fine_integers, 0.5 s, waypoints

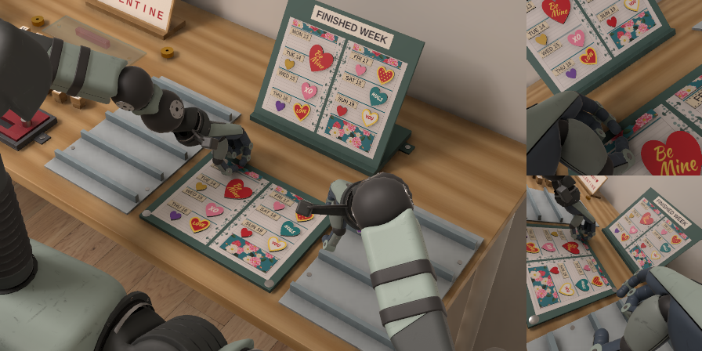R 403 -251 126, -12 29 -95, 93 38 0, 29, tips 12 11 91, 13 68 92, 5 37 62, -8 34 55. L 564 -16 1, -6 -37 -93, -99 16 0, 2, tips 16 -27 91, 16 -46 92, 6 -37 57, -8 -35 51. Base. Camera -338 -545 1011, 63 34 -70, 47 -88 0
40267,-25086,12580,-15994,-23814,-2571,2917,1243,1066,9051,1301,6821,9168,478,3664,6238,-812,3358,5526,56395,-1645,58,18330,-21598,3572,207,1551,-2699,9068,1602,-4632,9225,553,-3702,5739,-817,-3466,5117,0,0,0

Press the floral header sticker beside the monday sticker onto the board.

40272,-25085,12581,-15996,-23812,-2571,2914,1235,1039,9032,1305,6828,9164,526,3669,6184,-812,3364,5477,56381,-1652,56,18330,-21594,3573,683,1438,-2566,9059,1510,-5257,9206,553,-3699,6107,-817,-3416,5367,20,18,-3
